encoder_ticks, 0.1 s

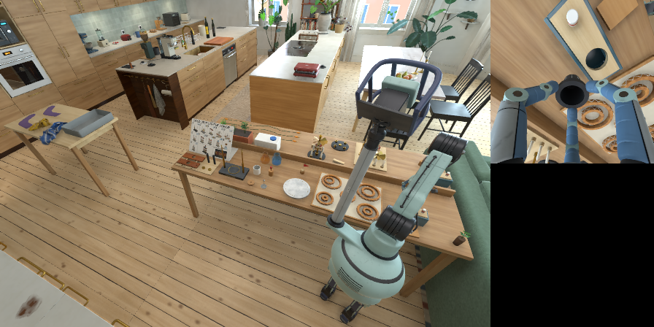R joints -7 28 107 -1 36 -133, 464 57 149, 1 1 -100, -77 64 -1, 49, tips 0 -32 146, 28 16 146, -28 16 146. Torso joints 284. Base. Camera -851 -57 1236, 43 61 -66, 79 -61 -5
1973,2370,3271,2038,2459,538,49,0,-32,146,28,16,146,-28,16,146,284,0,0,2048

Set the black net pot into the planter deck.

1997,2320,3351,2040,2434,511,34,0,-24,144,17,10,143,-18,10,143,284,0,0,2048
